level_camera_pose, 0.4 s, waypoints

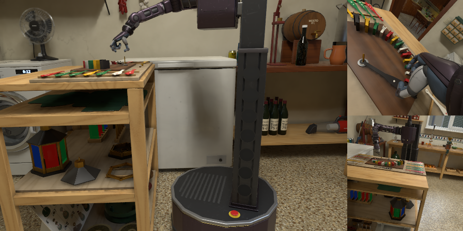R -289 28 1401, 5 99 -12, -94 0 -35, 25, tips 14 13 91, 13 65 92, 5 36 62, -8 33 56, -18 33 50. Base. Camera 944, -1 27 96, 100 2 0
R428507600505599488406500465025t500500500i500500500m500500500r500500500l500500500 B500500500

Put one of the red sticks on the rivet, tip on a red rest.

R428506600505599488406500465025m500500499l500500499
